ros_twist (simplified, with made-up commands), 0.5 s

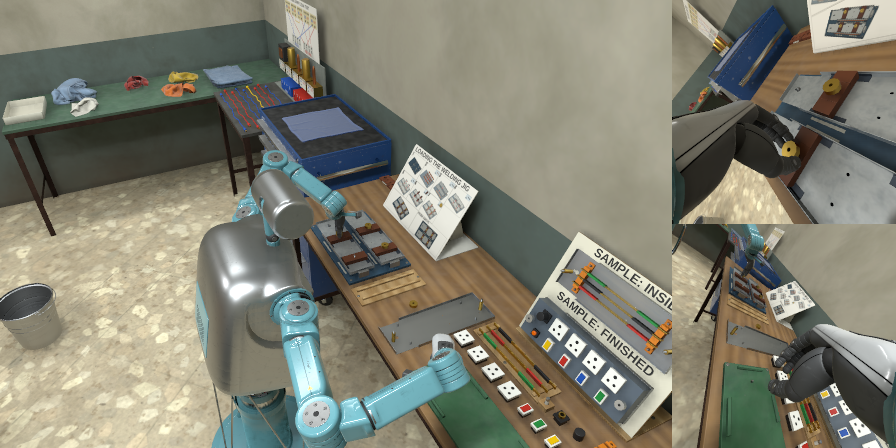R 391 -437 192, 15 21 -97, 55 79 26, 22, tips 15 29 124, 22 65 125, 4 65 125. L 450 341 68, 0 0 -100, -36 -93 0, 24, tips 15 -27 124, 23 -66 126, 7 -66 126. Base. Camera -128 -1109 1198, 30 76 -57, 92 -39 -4

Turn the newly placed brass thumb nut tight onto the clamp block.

right_twist: {linear: {x: 0.000, y: 0.000, z: 0.000}, angular: {x: 0.00, y: 0.00, z: 0.00}}
right_gripper: {position: 0.022}
right_thumb: {thumb_x: 0.000, thumb_y: 0.000, thumb_z: 0.000}
right_index: {index_x: 0.000, index_y: 0.000, index_z: 0.000}
right_middle: {middle_x: 0.000, middle_y: 0.000, middle_z: 0.000}
left_twist: {linear: {x: 0.000, y: 0.000, z: 0.000}, angular: {x: 0.00, y: 0.00, z: -0.21}}
left_gripper: {position: 0.004}
left_thumb: {thumb_x: 0.004, thumb_y: -0.045, thumb_z: -0.016}
left_index: {index_x: -0.004, index_y: 0.027, index_z: -0.009}
left_middle: {middle_x: -0.001, middle_y: 0.024, middle_z: -0.010}
cmd_vel: {linear: {x: 0.000, y: 0.000}, angular: {z: 0.000}}
